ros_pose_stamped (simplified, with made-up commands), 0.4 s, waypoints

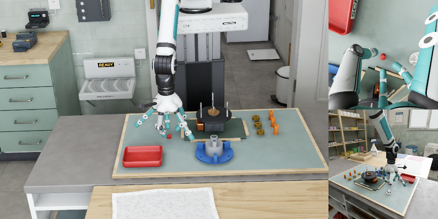R 614 -160 46, 0 0 -100, -85 53 0, 48, tips 0 -32 146, 113 -36 129, 19 26 146, -19 26 147, -111 -36 131. Base. Camera 2062 -191 849, -90 1 -44, 4 100 -6
pose: {position: {x: 0.6135, y: -0.1603, z: 0.0461}, orientation: {x: -0.484, y: 0.875, z: 0.001, w: 0.000}}
gripper: {position: 0.0481}
thumb: {thumb_x: 0.0000, thumb_y: -0.0319, thumb_z: 0.1465}
index: {index_x: 0.1132, index_y: -0.0363, index_z: 0.1290}
middle: {middle_x: 0.0187, middle_y: 0.0260, middle_z: 0.1461}
ring: {ring_x: -0.0192, ring_y: 0.0260, ring_z: 0.1467}
little: {little_x: -0.1110, little_y: -0.0360, little_z: 0.1310}
base: {forward: 0.0000, left: 0.0000, turn_left: 0.000}

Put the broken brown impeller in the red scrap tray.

pose: {position: {x: 0.6044, y: -0.1399, z: 0.1361}, orientation: {x: -0.196, y: 0.981, z: 0.000, w: 0.002}}
gripper: {position: 0.0484}
thumb: {thumb_x: 0.0000, thumb_y: -0.0322, thumb_z: 0.1464}
index: {index_x: 0.1133, index_y: -0.0363, index_z: 0.1293}
middle: {middle_x: 0.0191, middle_y: 0.0264, middle_z: 0.1469}
ring: {ring_x: -0.0188, ring_y: 0.0263, ring_z: 0.1472}
little: {little_x: -0.1131, little_y: -0.0366, little_z: 0.1288}
base: {forward: 0.0002, left: -0.0003, turn_left: 0.000}
